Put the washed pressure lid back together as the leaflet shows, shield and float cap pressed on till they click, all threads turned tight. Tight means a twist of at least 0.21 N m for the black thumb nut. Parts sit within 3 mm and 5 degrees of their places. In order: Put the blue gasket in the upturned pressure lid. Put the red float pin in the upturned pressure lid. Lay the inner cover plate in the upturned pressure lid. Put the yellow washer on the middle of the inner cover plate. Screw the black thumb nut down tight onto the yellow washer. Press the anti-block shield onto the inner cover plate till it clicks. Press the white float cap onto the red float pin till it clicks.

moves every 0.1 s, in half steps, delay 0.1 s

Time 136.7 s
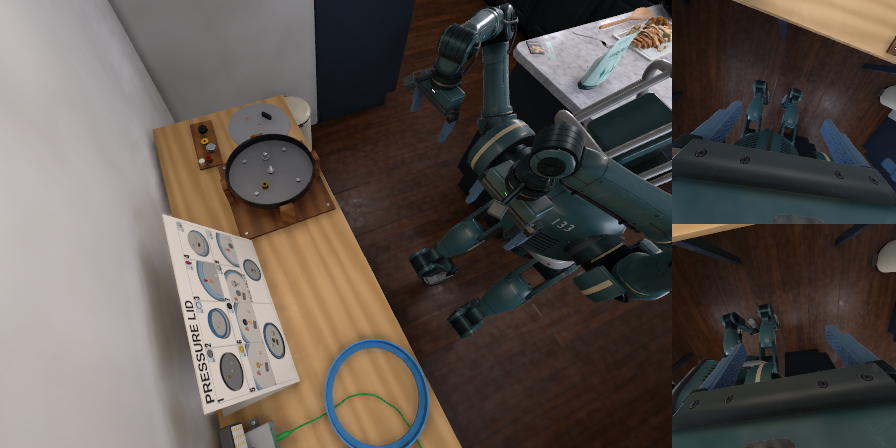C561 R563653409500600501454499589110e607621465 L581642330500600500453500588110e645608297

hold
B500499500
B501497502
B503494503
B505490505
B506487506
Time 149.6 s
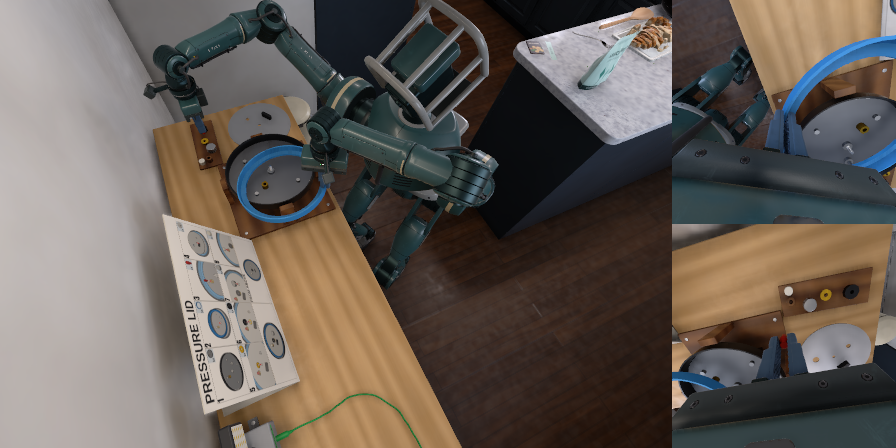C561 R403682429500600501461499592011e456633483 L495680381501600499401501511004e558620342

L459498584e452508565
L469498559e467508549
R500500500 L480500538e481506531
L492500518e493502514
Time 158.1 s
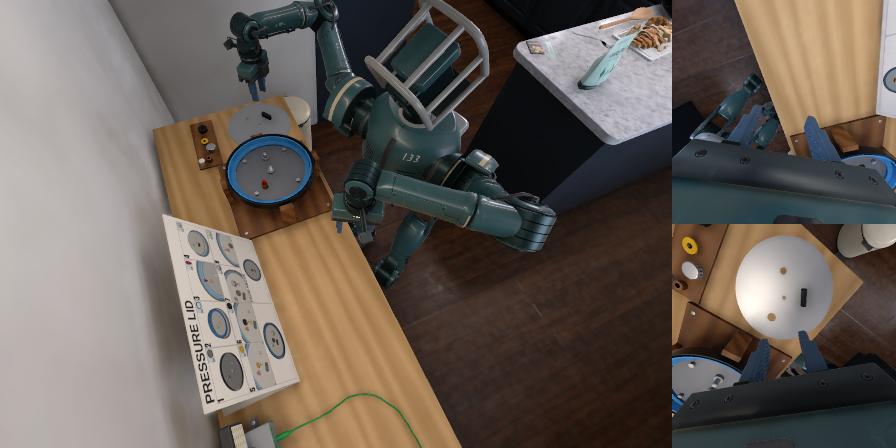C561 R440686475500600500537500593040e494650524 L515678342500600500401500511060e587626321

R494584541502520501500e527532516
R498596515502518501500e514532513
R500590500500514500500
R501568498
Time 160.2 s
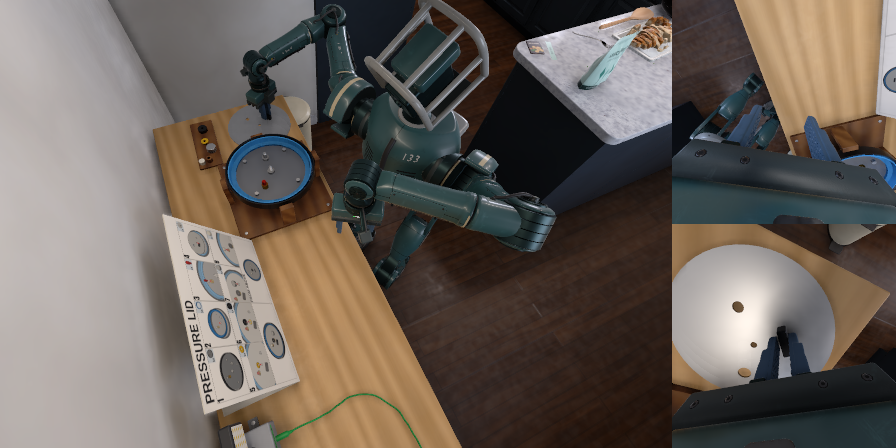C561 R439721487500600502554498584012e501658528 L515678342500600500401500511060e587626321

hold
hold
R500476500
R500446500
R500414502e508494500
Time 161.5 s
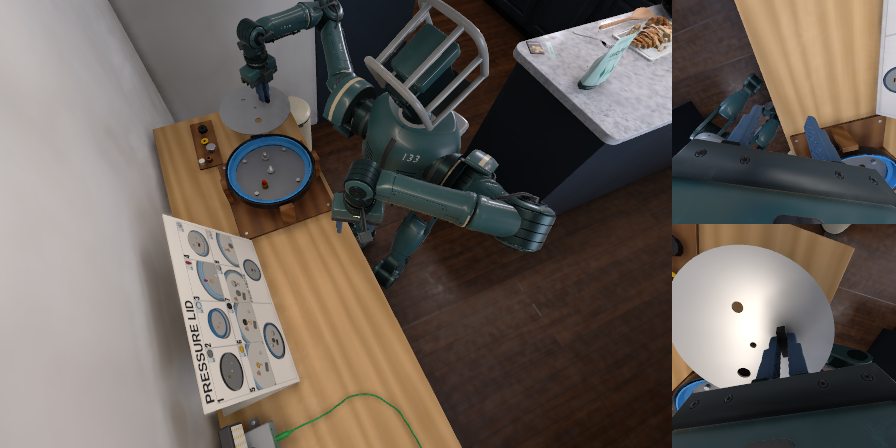C561 R445689470500600501565499576011e495649524 L515678342500600500401500511060e587626321

R537500390498524500500e440462459
R535498391498524499500e440452449
R535500391498526499500e445442435
R535500391498526500500e456430422
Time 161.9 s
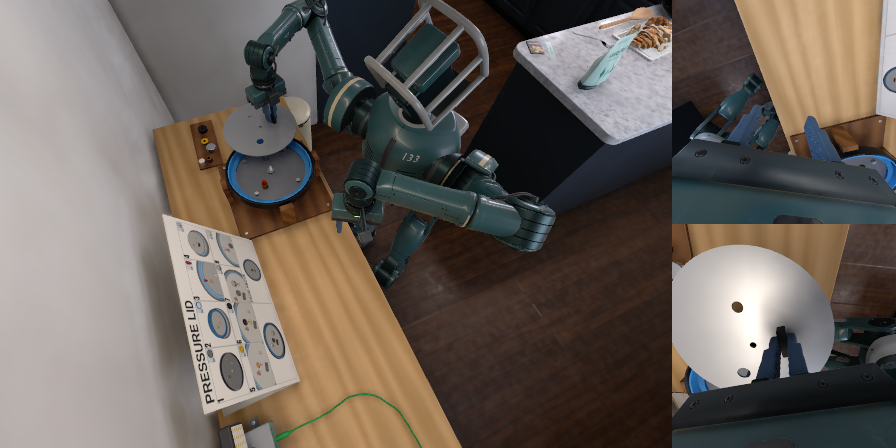C561 R453688446500600502578499563011e482640514 L515678342500600500401500511060e587626321

R535498391498526500500
R533498393498526500500e463442408
R529500400498522500500e456466414
R522500422498516499500e461482433
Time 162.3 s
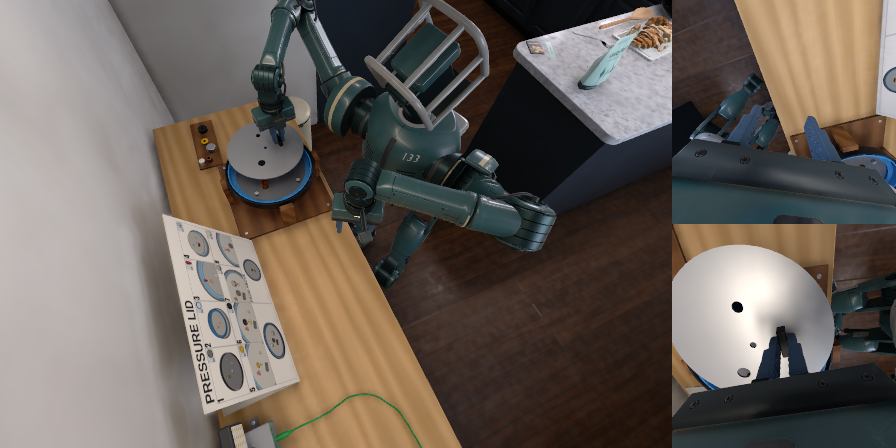C561 R460689422500600502588499547011e473625496 L515678342500600500401500511060e587626321

R516500447498512500500e472490453
R507500471498508500500
hold
R500498498498500500500
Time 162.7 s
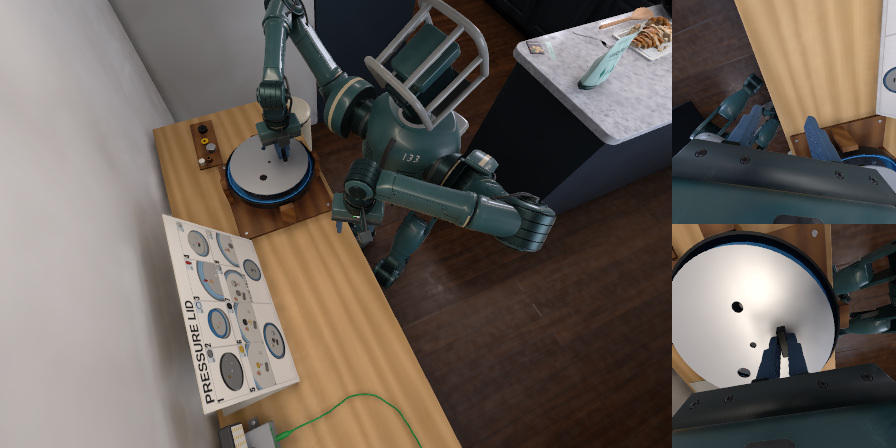C561 R464689410501600501592499539011e467622485 L515678342500600500401500511060e587626321

hold
R500500500
R498512500
R499526502499500502500
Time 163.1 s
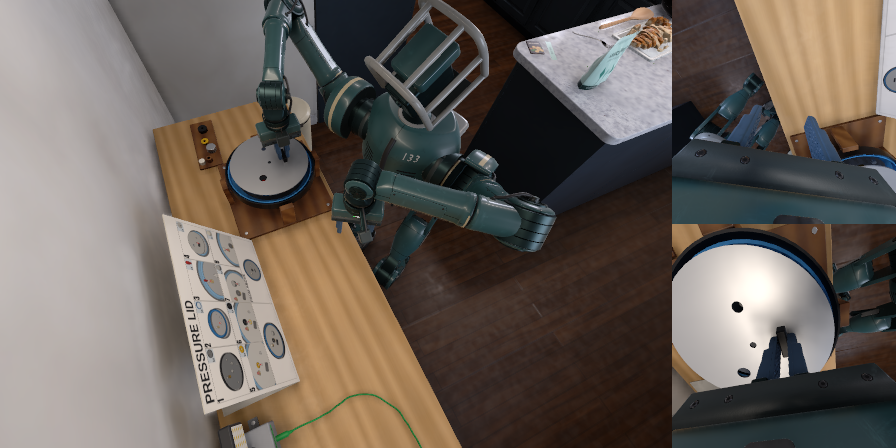C561 R464689410501600501592499539011e467622485 L515678342500600500401500511060e587626321

R499530502
R500526500
R500524500
R500524500
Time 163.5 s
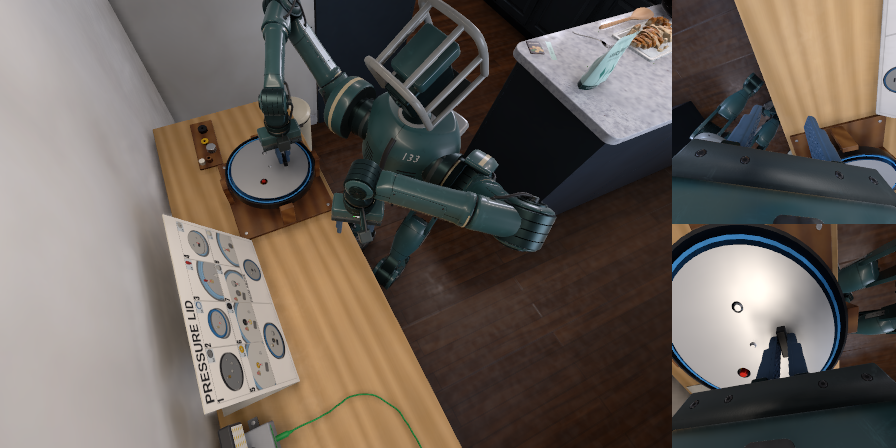C561 R464695410500600500592500539011e466623484 L515678342500600500401500511060e587626321

R500516500
hold
hold
R502502500500500500513
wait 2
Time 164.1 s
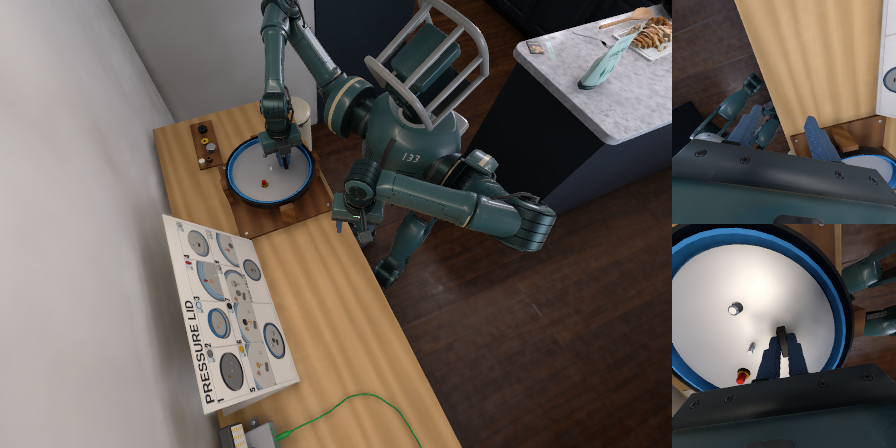C561 R464698410500600500592500539011e465624484 L515678342500600500401500511060e587626321

R500502500
hold
hold
hold
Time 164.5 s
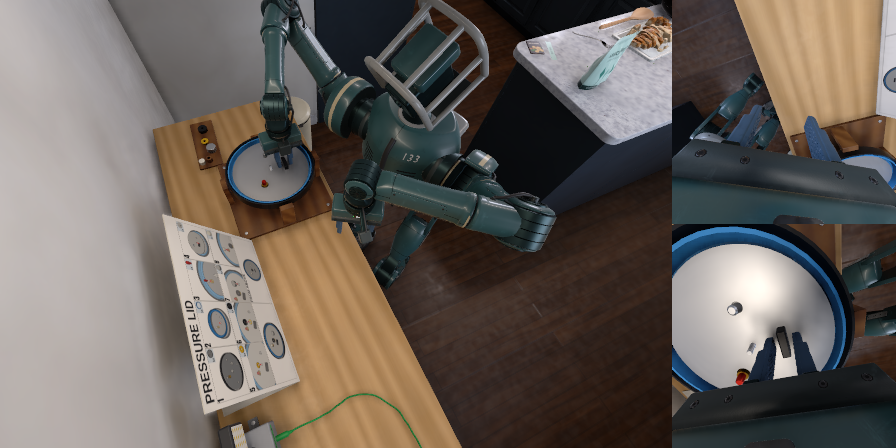C561 R464698410500600500592500539024e465624483 L515678342500600500401500511060e587626321

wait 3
R500486500
R500462500
R485442506500496500525
R462436520502488500500
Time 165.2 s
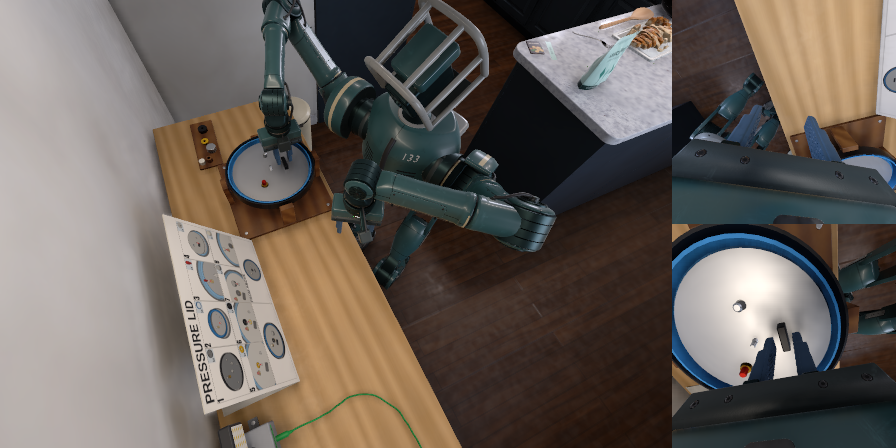C561 R464693410500600500592500539025e466623484 L515678342500600500401500511060e587626321

R436450534502480500500
R416476545500476500500
R404496553500472500500
R400502553500472502500
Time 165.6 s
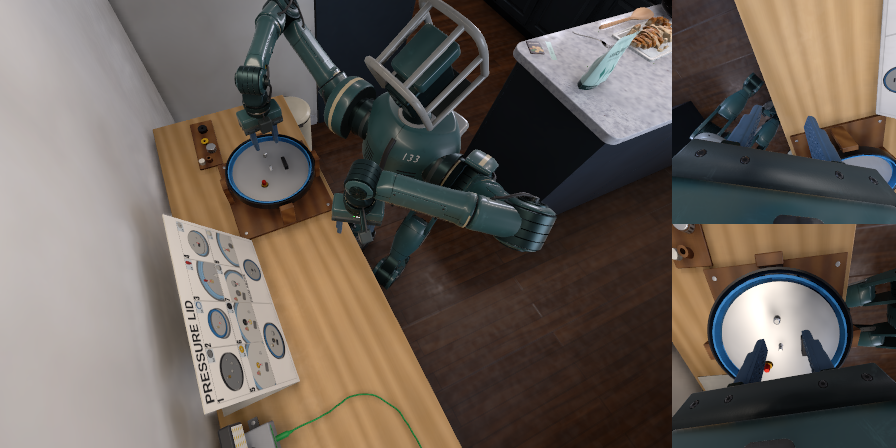C561 R449684418500600500585499553049e464630492 L515678342500600500401500511060e587626321

R400502553500472502500
R400502553500470502500
R400502553500470502500
R400502553502472501500
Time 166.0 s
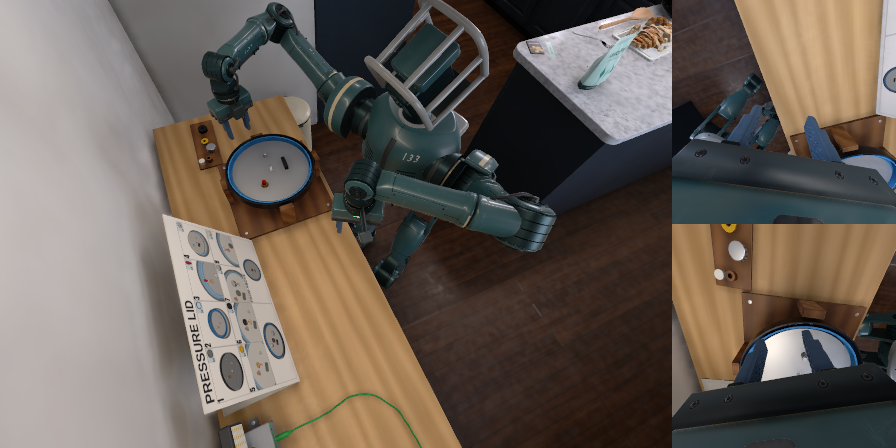C561 R428684430501600500572500569049e459642498 L515678342500600500401500511060e587626321

R398500554502472501500
R398500554500470502500
R398504554500470502500
R398508554500470502500
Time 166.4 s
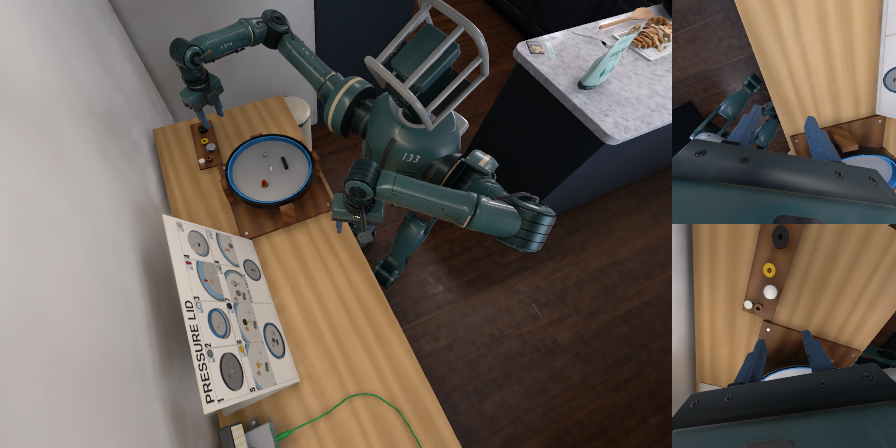C561 R406684442501600500555499583049e456647497 L515678342500600500401500511060e587626321

R411528547501466504500
R429560536501460504500
R454588524502460501500
R478602510500462502500
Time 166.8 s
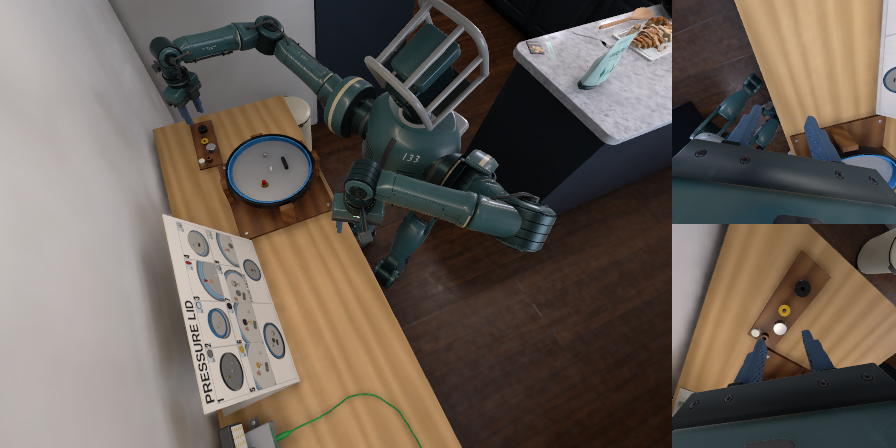C561 R390693451501600500532499595049e452649493 L515678342500600500401500511060e587626321

R494592499500472502500
R500572498500486502500
R501544498
R500520500
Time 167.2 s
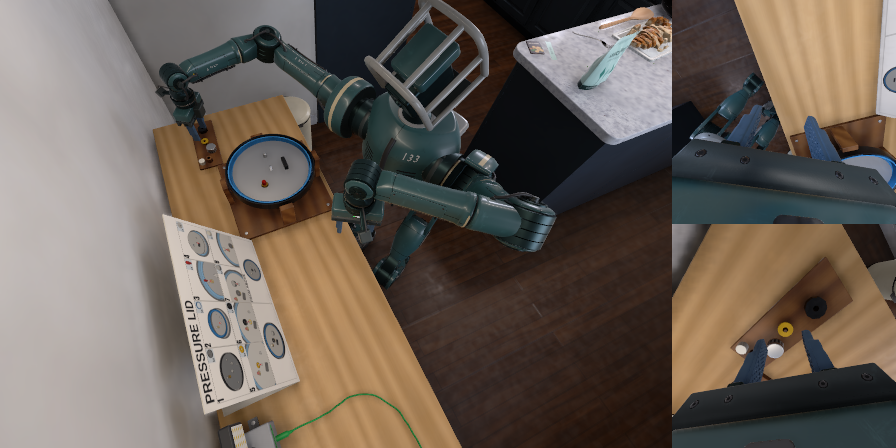C561 R388711452500600501515499599049e450657495 L515678342500600500401500511060e587626321

R500504500
hold
hold
R500516500500500500486
R500532502
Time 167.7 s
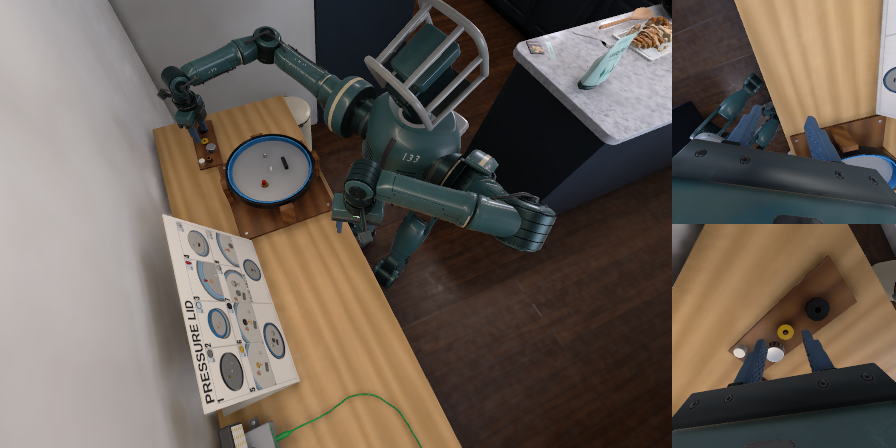C561 R388713452500600501516499599049e449658496 L515678342500600500401500511060e587626321

R501538504
R500532502
R500520500
R500510500
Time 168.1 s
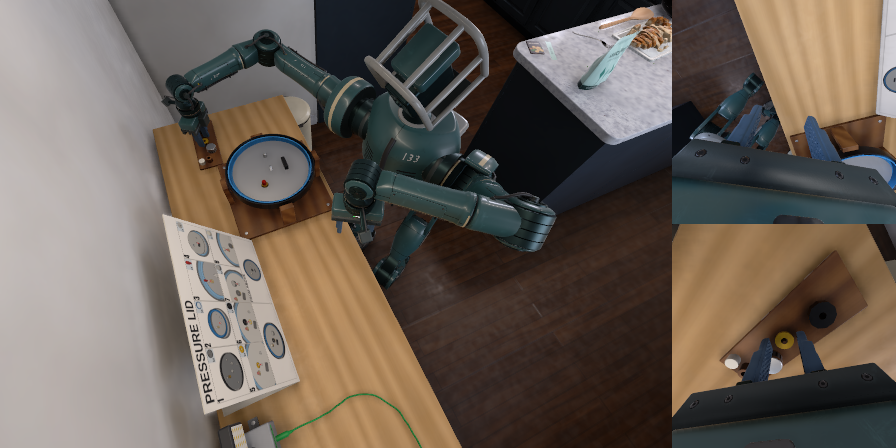C561 R388720452500600501516499599035e449661496 L515678342500600500401500511060e587626321

hold
hold
R500500500500500500465
hold
hold
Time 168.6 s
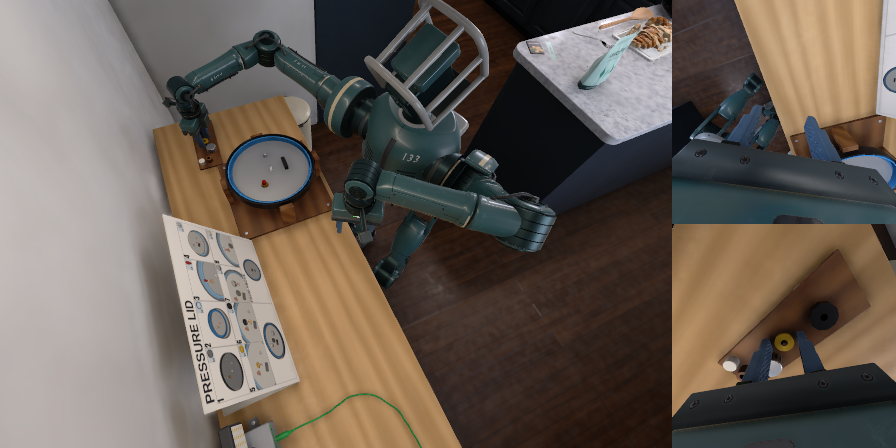C561 R388721452500600501516499599035e449662496 L515678342500600500401500511060e587626321

hold
hold
hold
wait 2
R500476500
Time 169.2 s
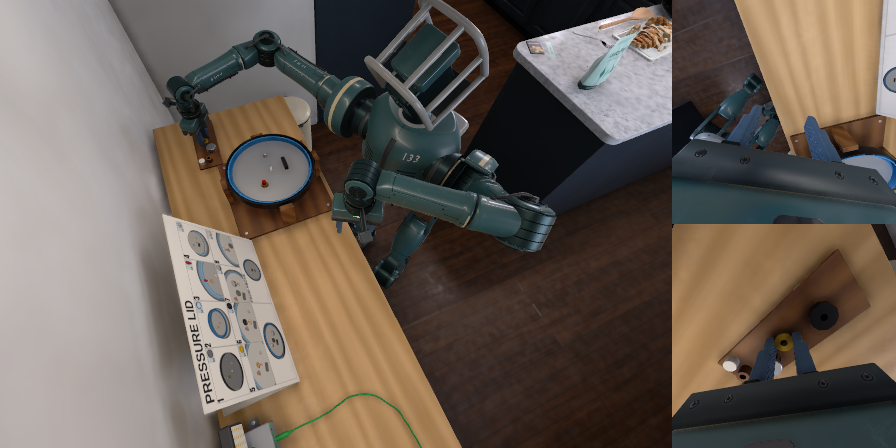C561 R388721452500600501516499599024e449662496 L515678342500600500401500511060e587626321

R500450500
R500422500
R500408502
R502398500
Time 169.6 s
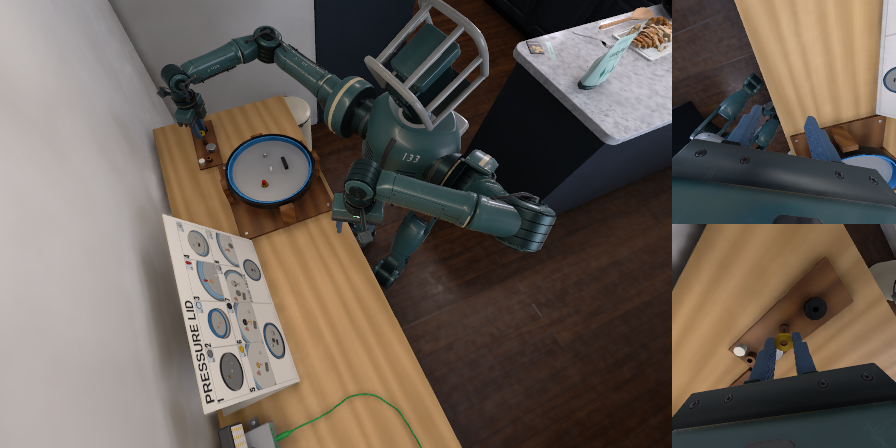C561 R388708452500600501516499599024e450658496 L515678342500600500401500511060e587626321

R509398496
R527408483e510464489
R548422468e512474499
R569452452
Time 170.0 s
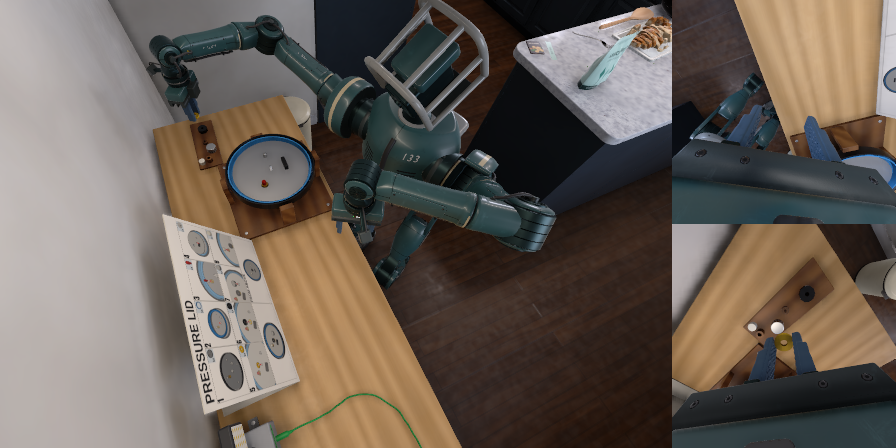C561 R392688450500600501516499599024e452649493 L515678342500600500401500511060e587626321

R582478441
R588496437
R588500437
R588502437
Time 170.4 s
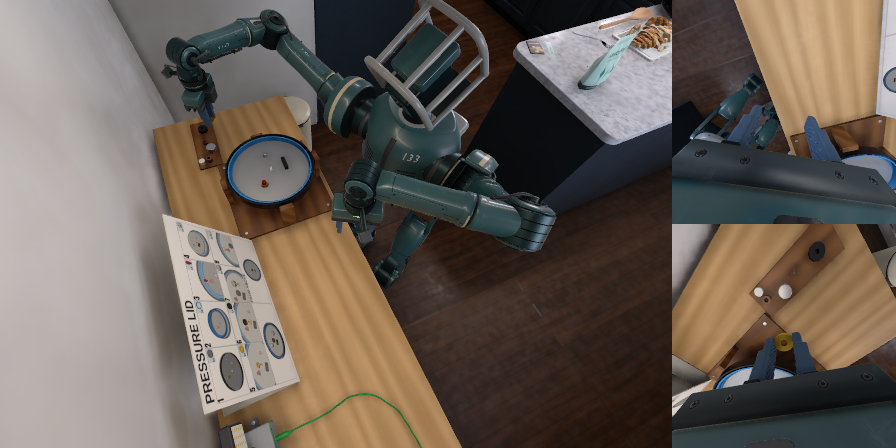C561 R409683437499600501516499599024e455645495 L515678342500600500401500511060e587626321

R589502437
R588502439
R588500437
R588502437
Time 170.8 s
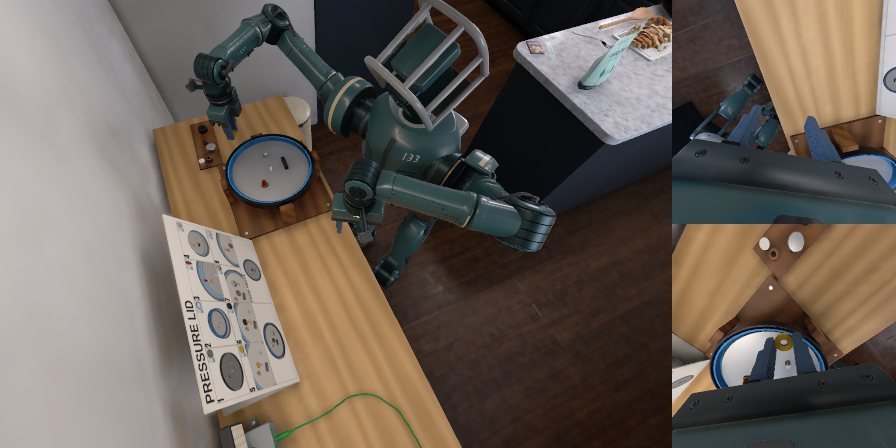C561 R428683424499600501516499599024e457641493 L515678342500600500401500511060e587626321

R586502438499500496500
R582502441
R577502444
R559500457
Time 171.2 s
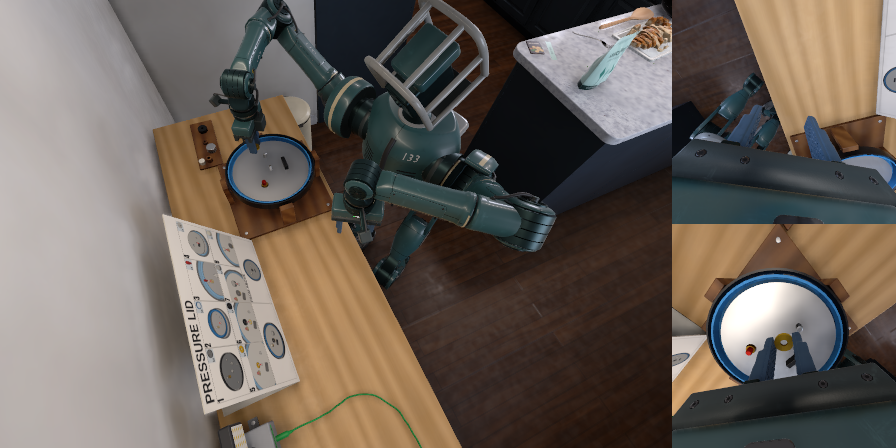C561 R446683411500600501515499599024e459631486 L515678342500600500401500511060e587626321

R540500470
R518502483
R507502494
hold
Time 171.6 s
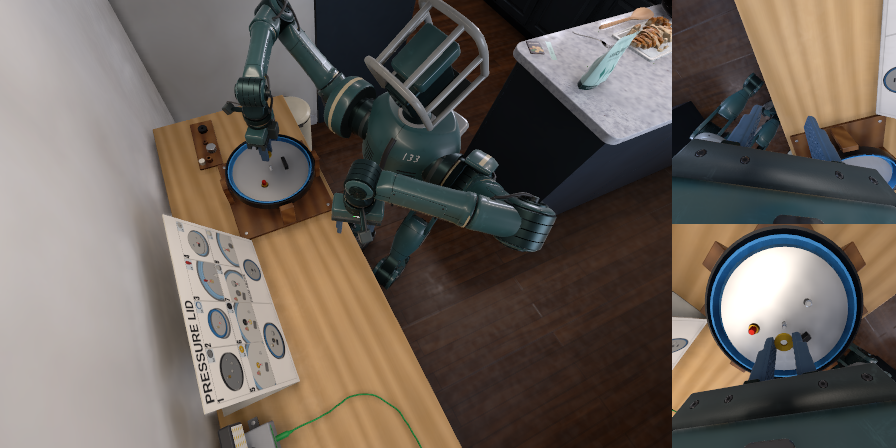C561 R454683405501600501515499599024e461626481 L515678342500600500401500511060e587626321

hold
R498522500
R498544500
R498552500
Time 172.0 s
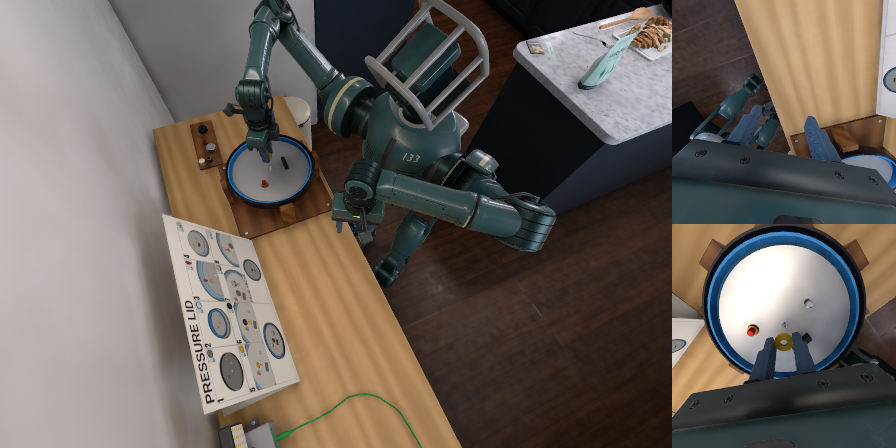C561 R454686405501600501515499599024e460627481 L515678342500600500401500511060e587626321

R500546500
R500538500
R500530500
R500524500
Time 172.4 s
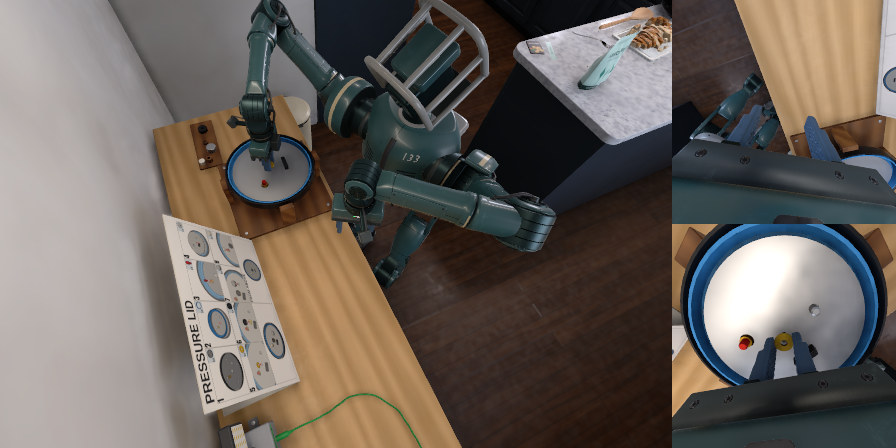C561 R454696406501600501515499599024e458629480 L515678342500600500401500511060e587626321

R500522500
R500514500
R500506500
hold
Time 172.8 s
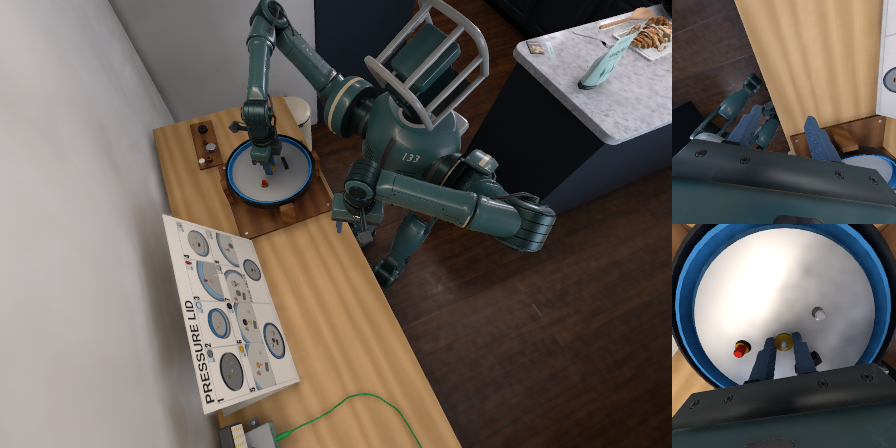C561 R454700406501600501515499599024e457630480 L515678342500600500401500511060e587626321

hold
R500500500500500500511
hold
hold
hold
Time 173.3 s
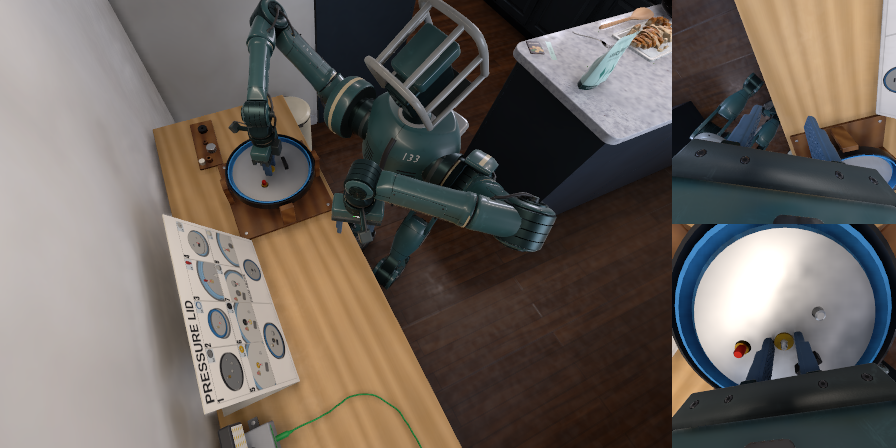C561 R454700406501600501515499599033e457630480 L515678342500600500401500511060e587626321

R500496500
R500476500
R496452501500500502521
R484434512
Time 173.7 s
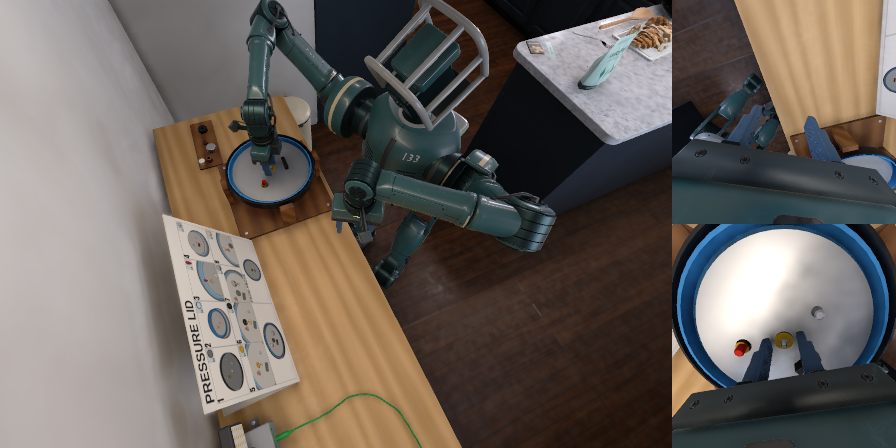C561 R454698406501600501515499599035e457630480 L515678342500600500401500511060e587626321

R468430528500498500500
R446454548500494500500
R427484563500492500500
R420500569502492500500
